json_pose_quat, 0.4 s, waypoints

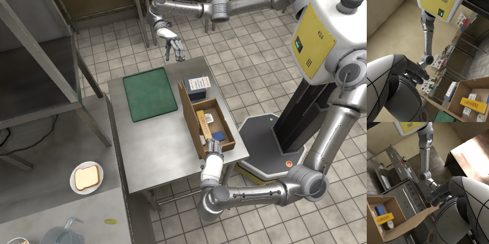R 656 -198 291, 4 67 -74, -55 63 54, 92, tips 10 -3 134, 25 105 136, 7 105 136, -12 105 132. L 600 323 276, 9 -67 -74, 48 68 -55, 92, tips 10 3 134, 25 -106 135, 6 -106 135, -11 -106 131. Base. Camera 717 644 1190, -4 -47 -88, -98 17 -5
{"right": {"position": [0.656, -0.198, 0.291], "rotation": [0.124, -0.263, 0.895, 0.338], "gripper": 0.092, "thumb": [0.010, -0.003, 0.134], "index": [0.025, 0.105, 0.136], "middle": [0.007, 0.105, 0.136], "ring": [-0.012, 0.105, 0.132]}, "left": {"position": [0.600, 0.323, 0.276], "rotation": [0.133, 0.217, 0.906, -0.337], "gripper": 0.092, "thumb": [0.010, 0.003, 0.134], "index": [0.025, -0.106, 0.135], "middle": [0.006, -0.106, 0.135], "ring": [-0.011, -0.106, 0.131]}, "base": [0.000, 0.000, 0.000]}

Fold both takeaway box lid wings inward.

{"right": {"position": [0.647, -0.102, 0.272], "rotation": [0.099, -0.328, 0.872, 0.350], "thumb": [0.009, -0.003, 0.134], "ring": [-0.012, 0.106, 0.132]}, "left": {"position": [0.599, 0.293, 0.269], "rotation": [0.138, 0.220, 0.906, -0.333], "middle": [0.006, -0.105, 0.135]}}
